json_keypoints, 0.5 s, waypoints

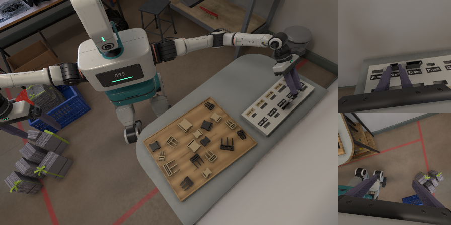R 330 -350 232, 0 0 -100, 0 -100 0, 128. L 360 804 71, 63 32 -71, 45 -89 0, 27. Base. Camera 746 157 833, -50 2 -87, 23 97 -11
{"right": {"points": [330.2, -350.0, 351.8, 330.1, -275.9, 231.9, 330.1, -423.9, 231.7]}, "left": {"points": [284.4, 766.0, 156.0, 370.9, 783.4, 71.3, 349.5, 825.3, 71.1]}, "base": [0.0, 0.0, 0.000]}

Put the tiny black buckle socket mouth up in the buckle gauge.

{"right": {"points": [330.2, -350.1, 351.8, 330.1, -276.0, 231.9, 330.0, -424.0, 231.8]}, "left": {"points": [287.0, 767.2, 150.0, 368.1, 798.0, 66.4, 359.1, 815.9, 66.7]}}
